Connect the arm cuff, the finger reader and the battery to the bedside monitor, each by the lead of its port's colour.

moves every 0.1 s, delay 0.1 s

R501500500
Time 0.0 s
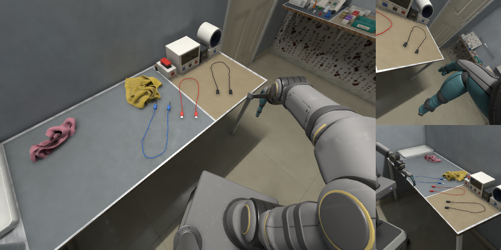C558 R571615346500600500538500592080t513490603i518589604m503590605e547542248 E522558

R501497500
R501491500e500491500
R501481500e500482500
R501473501e500475500
R501469500e500474499
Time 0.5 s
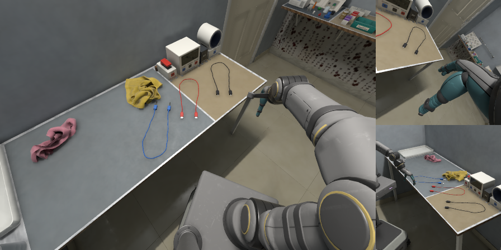C558 R571614346500600500538500592080t513490603i518589604m503590605e547542248 E522558

R501471500e500474499
R500472500e500474499
R500475501e500474500
R500479501e500475502
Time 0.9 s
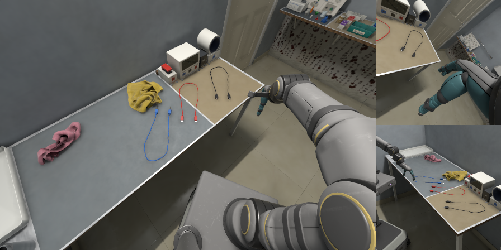C558 R571613346500600500538500592080t513490603i518589604m503590605e547542248 E522558

R501488500e500481503
hold
hold
hold
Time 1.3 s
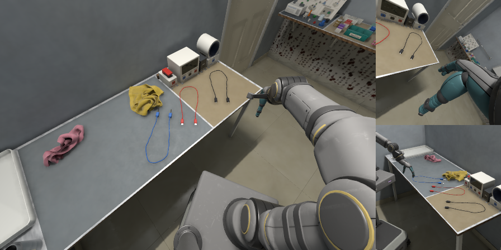C558 R571615346500600500538500592080t513490603i518589604m503590605e547542248 E522558

hold
hold
B502500502
B507498508
B516496519
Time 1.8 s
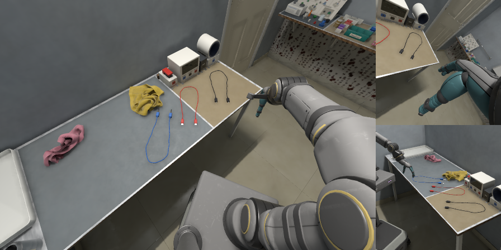C558 R571615346500600500538500592080t513490603i518589604m503590605e547542248 E522558

R502500502 B526495530
B535494540
B543492549
B550491558
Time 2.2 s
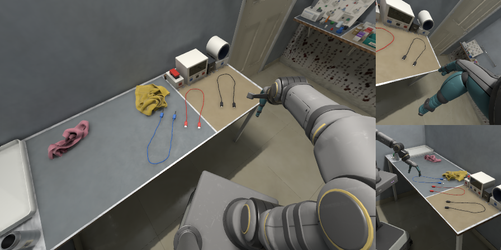C558 R571615346500600500538500592080t513490603i518589604m503590605e547542247 E522558

B557490566
B562490572
B566489576
B569489580
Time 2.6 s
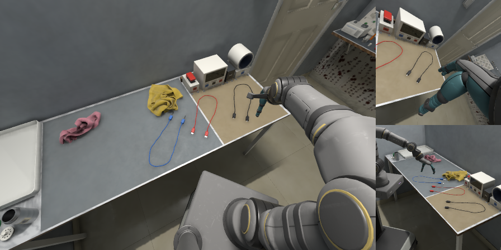C558 R571615346500600500538500592080t513490603i518589604m503590605e546542246 E522558

B571489582
B572489582
B571489581
B568489579
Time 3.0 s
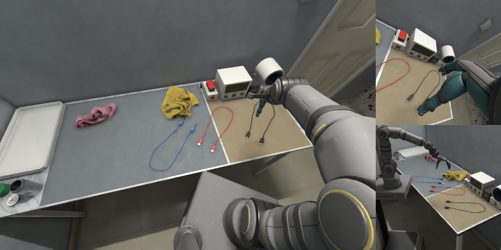C558 R571615346500600500538500592080t513490603i518589604m503590605e545542245 E522558

B565490575
B560490569
B554491563
B547492555
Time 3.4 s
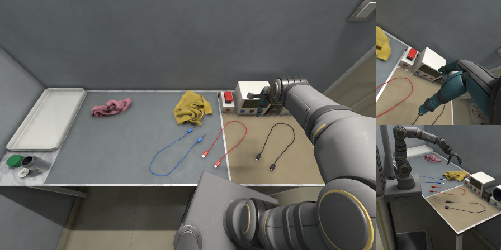C558 R571615346500600500538500592080t513490603i518589604m503590605e546542246 E522558

B540493546
B531494536
B522495526
B513497515
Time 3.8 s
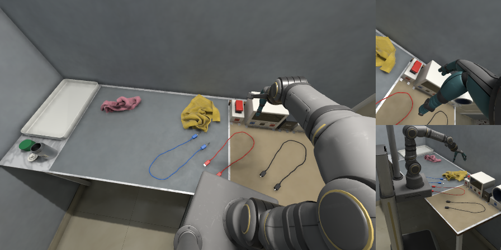C558 R571615346500600500538500592080t513490603i518589604m503590605e546542247 E522558

hold
hold
hold
hold
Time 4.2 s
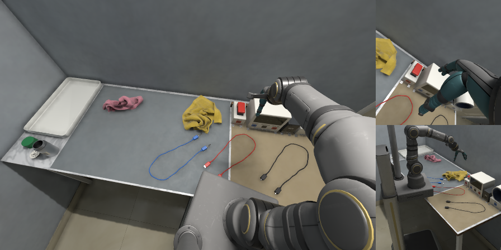C558 R571615346500600500538500592080t513490603i518589604m503590605e547542249 E522558

hold
E495500
E476498
E444495
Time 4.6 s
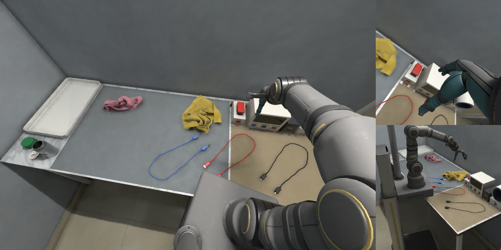C558 R570615347500600500537500593080t513490603i518589604m503590605e547542249 E522558

E409493
E381490
E365489
E365489
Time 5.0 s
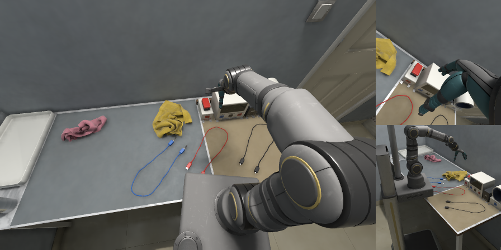C556 R524615364500600500501500600080t513490603i518589604m503590605e539543265 E500557

E381491
E411493
E447496
hold
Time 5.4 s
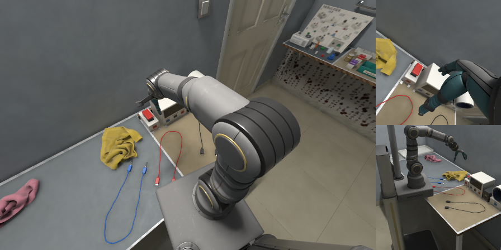C554 R461616360500600500455500589080t513490603i518589604m503590605e520543279 E473554

hold
hold
hold
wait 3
R499504501499501501500
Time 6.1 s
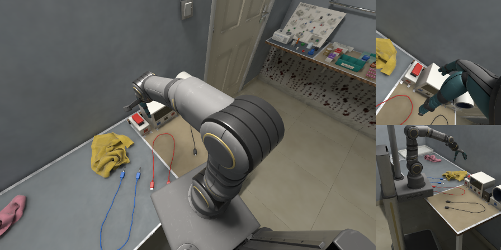C554 R454616358500600500450500587080t513490603i518589604m503590605e517543280 E470554

R497512502497503503500
R494523503494506507500
R493535504491510510500
R492547504488515514500
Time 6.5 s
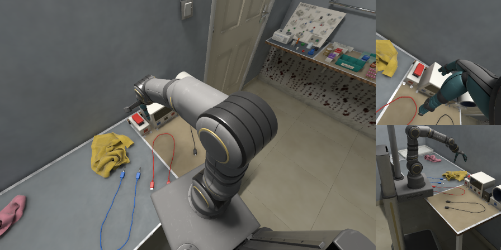C554 R453621358495600496454501589080t513490603i518589604m503590605e516543282 E470554

R494556505485521518500e484506533
R496561507484527523500e487509541
R499560512484534527500
R503554520488540529500
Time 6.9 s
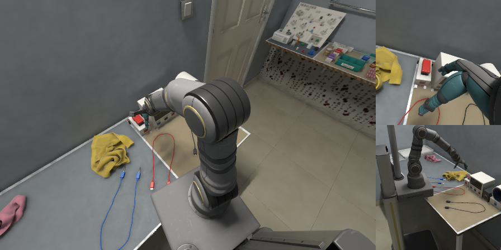C554 R450641360470594483477510597080t513490603i518589604m503590605e510545293 E470554

R510543532494545528500e510522556
R521531543502548523500e519525554
R538521548507551514500e527527549
R556516544507553502500e530528541
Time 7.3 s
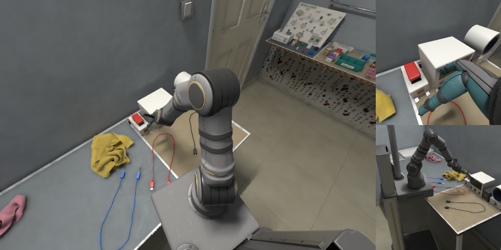C554 R453655372437578504526516595080t513490603i517588605m503590605e512552312 E470554

R572516532503553492500e534528535
R582518511494551483500e536529529
R583518489484548478500e537529524
R577516467474542476500e537529518
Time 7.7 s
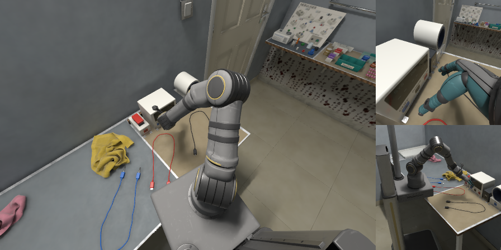C554 R478661382460583539579509561080t513490603i518589604m503590605e524562324 E470554

R566510451467535477500e536528513
R552503442462528481500e534527509
R538495440460522485500e531524506
R527488445462516490500e527521503
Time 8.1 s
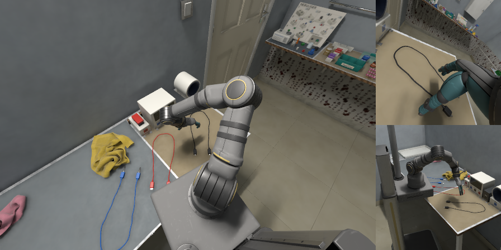C554 R502665364496599512598502520080t513490603i518589604m503590605e537571329 E470554

R518485453467511494500e522518501
R512485465473507497500e517514500
R506488477481504498500e511510500
R503493488489501499500
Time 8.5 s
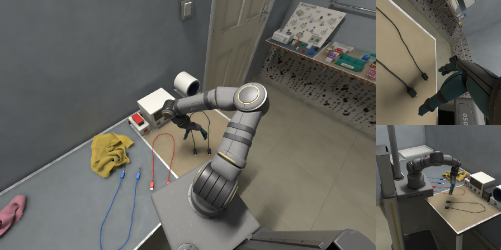C554 R508660347501596474600500507080t513490603i518589604m503590605e546578330 E470554

R501497495
hold
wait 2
R500502501t500505501i500495501m500494500
R500504501t500511501i500489501m500489500e496496500
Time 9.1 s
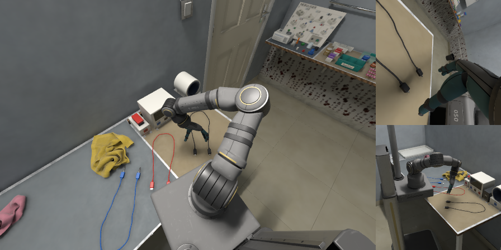C554 R509658345502595468600500506080t513490603i518589604m503590605e547579330 E470554

R500505500i500488501m500488500e493493500
R500506500500501500500t500513500i500488500m500488500e493493500
R500508500t500512500i500489500m500488500e495498502
R500511500t500512500i500489500m500488500
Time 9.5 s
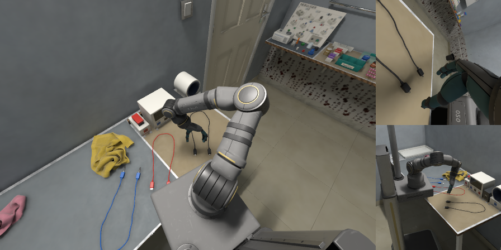C554 R509660345502595468600500506063t513501605i518576606m503577605e546578330 E470554

R500513500t500513500i500489500m500488500
R500514500t500502500i500499500m500499500
R500515501t500507499i500496499m500499499
R500515500500501500500t500501500i500495500m500496500
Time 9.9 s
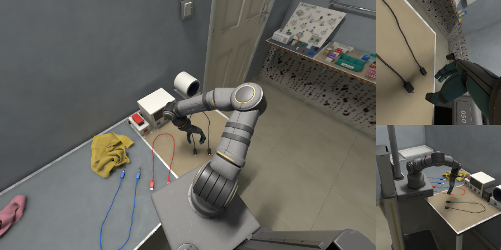C554 R509664345502595468600500505038t513514605i518564606m504565605e545579331 E470554

R500516500t500504500i500495500m500495500
R501515500t500503500i500496500
R500515500t500504500m500499500
R500513500t501510498i500493498m500497499
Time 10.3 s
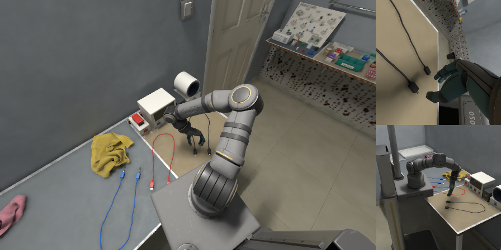C554 R509670345502595468600500505032t513517604i518560605m504562605e544582333 E470554

R500510500t500501500i500499500m500499500
R500508500t500506499i500496500m500497500
R500506500t499496501i500503501m500500501
R500505501
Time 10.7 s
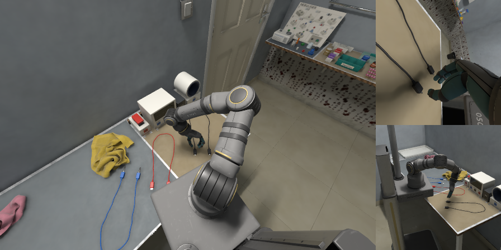C554 R509674345502595467600500505024t513522604i518557605m504560605e543584335 E470554

R501503501500501500500i500503500
hold
R500500500
hold
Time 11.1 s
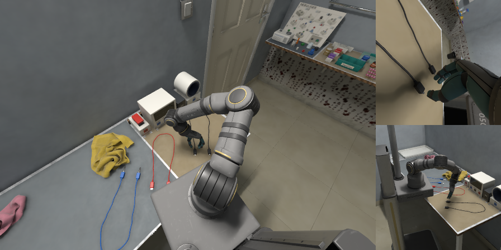C554 R509676345501595467600500504028t512519604i518559605m504560606e543585335 E470554

hold
R500505500
R500511500500499500500
R500520500e499514506
R499525499e497518508
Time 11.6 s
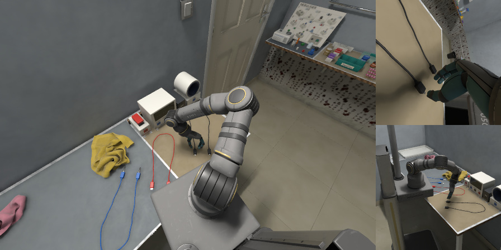C554 R509677345501595468600500504028t512519604i518559605m504560606e542586336 E470554

R500525499500499500500e497517507
R500521500t500504500i500498500m500496499e496514506
R500516500t500506500i500496500m500494499
R500510500m500494500
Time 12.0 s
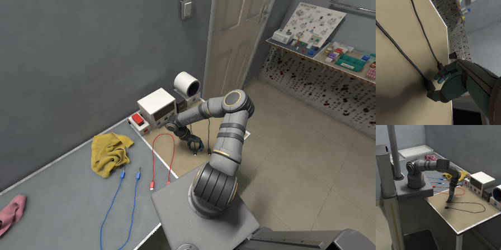C554 R509686344502594467600500505027t512519605i518559605m504559606e541592338 E470554

R500505500t500505500i500496500m500495500
R500502501t500504500i500496500m500496500
Rt500504500i500496500m500495500
Rt500499500i500495500m500500499
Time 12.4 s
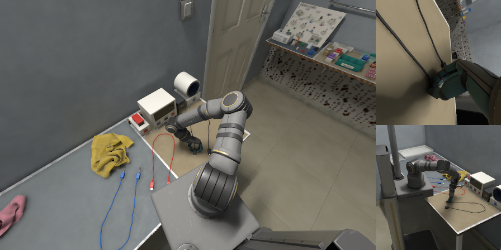C554 R509688344502595468600500505016t512525605i517555605m504553605e541594339 E470554

Ri500495500
Rt501505498i500498499m500498499
Rt501514496i500495498m500495499
Rt502520493i500491496m500493498
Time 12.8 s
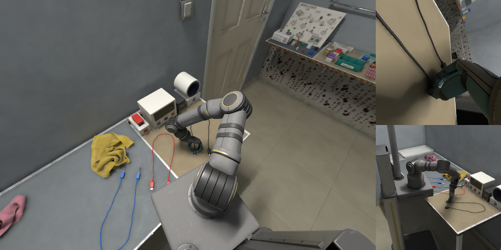C554 R509688345502595468600500505016t512524605i517553606m503553605e540594339 E470554

Rt502519494i500489497m500493498
R499500500i500489496
R499497500m501492497
R499493500500501500500t501517494
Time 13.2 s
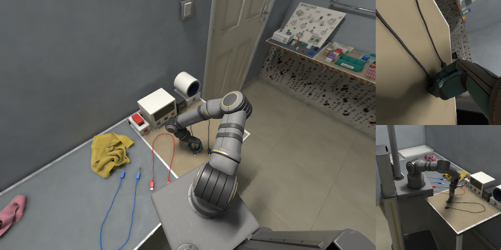C554 R509688345502595468600500505013t513527604i517553605m503552605e540594339 E470554

R498486503500505500500t501515495i500491497m500493497
R496480506500511500500t501512496i500493498m500494498
R492476511500519500500
R489475515500526500500i499493498
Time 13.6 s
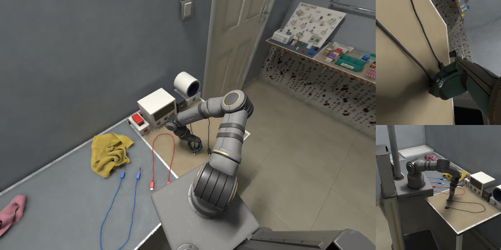C554 R508684345500595468600500500013t513527604i518553605m503552605e541592338 E470554

R486476518500533500500e501502500
R484478520500537500500e503505500
R484482520500538500500
R484487520499538500500
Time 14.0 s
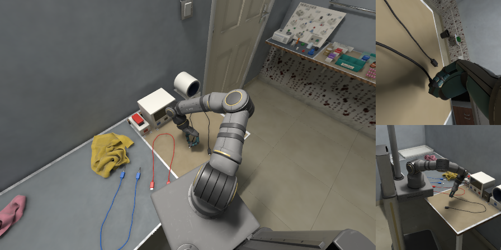C554 R503676351489595470593500464013t513527604i517553605m504552606e542591338 E470554

R483492520500538501500t500513496m500494497
R483496520500539501500
R483498520500539500500
R483500520500539500500
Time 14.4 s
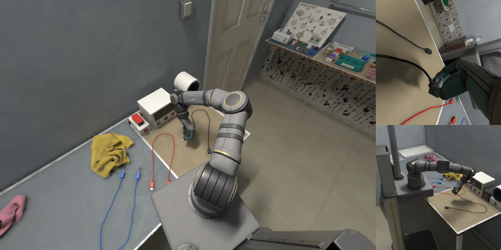C554 R497672358476595479567500426013t513527604i517553605m503552605e541594339 E470554

R483500520500538500500
R483500520500538500500
R483500520500538500500
R483501520500539500500e512511497
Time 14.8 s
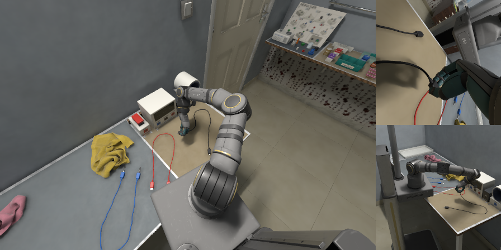C554 R491672366469595492525500403013t513527604i517553605m503552605e542597339 E470554

R482502519501539501500e517514495
R482504519500539501500t500514496i500492498m500493498e519519494
R482506519500539501500t501516495i500491497m500492497e517516494
R482508519500538500500t501518494i500490496e514511494
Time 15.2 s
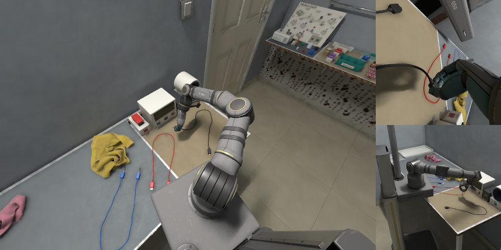C554 R485673373469595507478500402013t513527604i517553605m503552605e546601338 E470554

R483508518501535500500e511507495
R485507516501531500500m501492496e510508495
R489505512500523501500i499491497e508508496
R492503508500516501500e506506497
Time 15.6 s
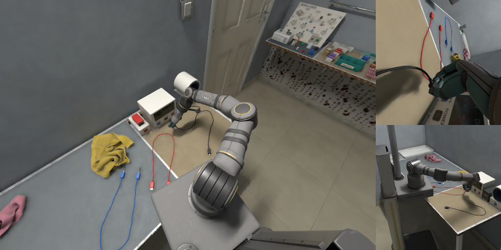C554 R479676380475595520439500421013t512527604i518552605m503552605e551605336 E470554

Rt500512496i500494498m500494497e502500499
hold
R500501500t500513496
R500500500i500494499
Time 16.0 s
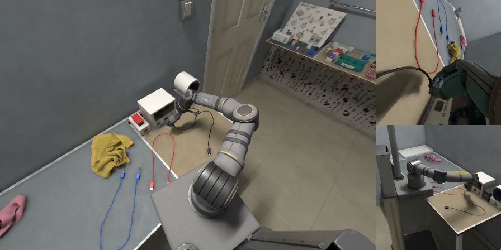C554 R477677382477595523428500430013t512526605i518552605m503551605e552606335 E470554

hold
hold
R498502503
R495505506
